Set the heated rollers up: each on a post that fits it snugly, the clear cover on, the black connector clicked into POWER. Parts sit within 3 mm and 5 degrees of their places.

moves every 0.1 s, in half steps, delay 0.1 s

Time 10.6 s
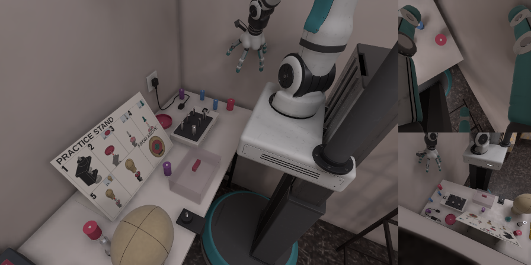C544 R559606487504591540597507476158t500410647i585472647m553573647r447573647l415472647e575482387

hold
B495500500
B482502500
B466503499
B455504499
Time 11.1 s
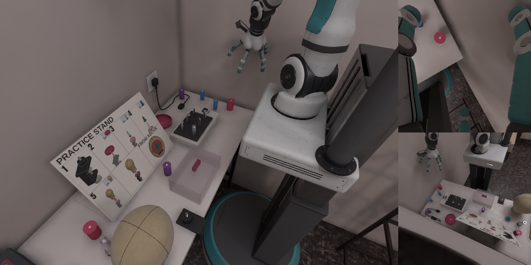C544 R563607485504592540597506476158t500410647i585472647m553573647r447573647l415472647e577482385

B451505499
B456505499
B468503500
B486501500
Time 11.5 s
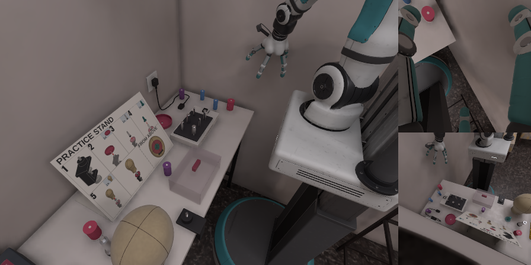C544 R582606473503591541597507476158t500410647i585472647m553573647r447573647l415472647e594482375

hold
hold
hold
hold
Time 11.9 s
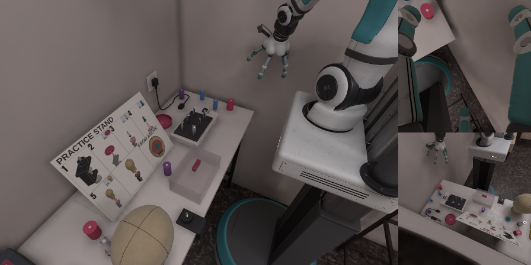C544 R582606473504591540597507476158t500410647i585472647m553573647r447573647l415472647e597482374

hold
hold
hold
hold
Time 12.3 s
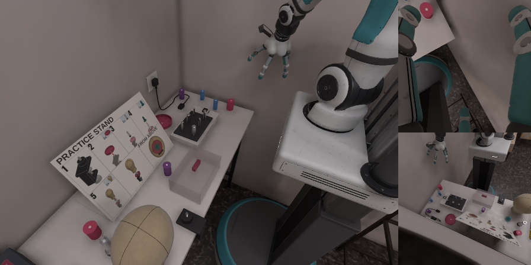C544 R583606473504591540597507476158t500410647i585472647m553573647r447573647l415472647e597482373

R488520507499500506500t500503500i497501500m498498500r502498500l503501500
R477544513497498512500t500506500i494502500m496495500r504495500l506502500
R466566521497498515500t500509500i492503500m495493500r505493500l508503500
R458578527498498517500t500510500i491503500m494492500r506492500l509503500
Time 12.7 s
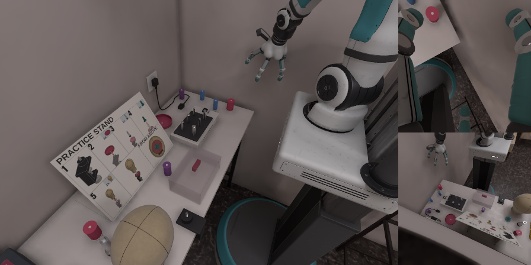C544 R580611474500592539597511476157t500413647i582473647m551570647r449570647l418473647e596482378

R455582524498500514500t500509500i490503500m494492500r506492500l510503500
R457578523501500512500t500507500i490503500m494491500r506491500l510503500
R462564516503498508500t500505500i490503500m494491500r506491500l510503500
R472548513504498502500t500505500i490503500m494491500r506491500l510503500
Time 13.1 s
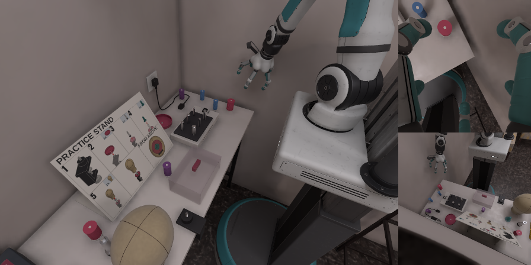C544 R569630480489592538595521477129t500426647i568478647m542558647r458558647l432478647e591487399

R477538510504498502500t500506500i490503500m494491500r506491500l510503500
R476536508504500502500t500507500i490504500m493491500r507491500l510504500
R476538511504500499500t500508500i489504500m493491500r507491500l511504500
R467554515506498495500t500509500i489504500m493491500r507491500l511504500
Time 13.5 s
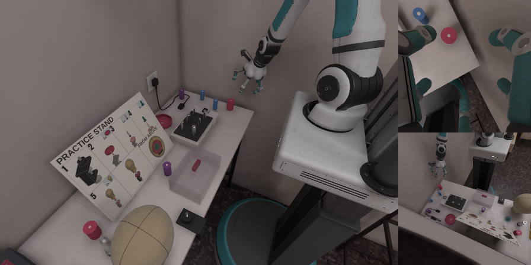C544 R564639483488591541595522478106t500434647i556482647m535547647r465547647l444482647e586493409

R457570520508498494500t500509500i489503500m493491500r507491500l511503500
R459570519510498493500t500509500i495501500m497496500r503496500l505501500
R465560517508498491500t500509500i495502500m497496500r503496500l505502500
R473544511508498491500t500509500
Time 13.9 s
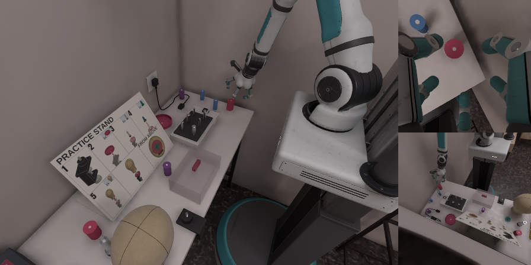C544 R556654487492589546596518481085t500445647i546485647m528539647r472539647l454485647e577503422

R482530506506500495500t500505500
R492514503503500498500t500505500
R500502500t500506499i491503498m494492498r506492498l509503498
Rt500503500i499500500m500499500r500499500l501500500
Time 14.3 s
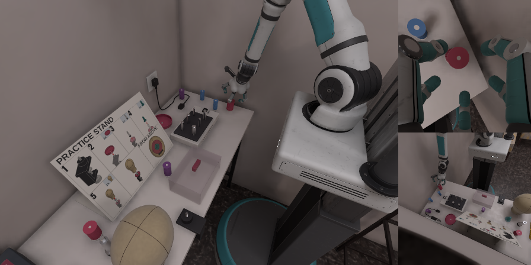C544 R552660489496587549597515482076t500453647i543486647m527537647r473537647l457486647e571509427

Ri501499500m501501500r499501500l499499500
Rt500499500
hold
hold
hold
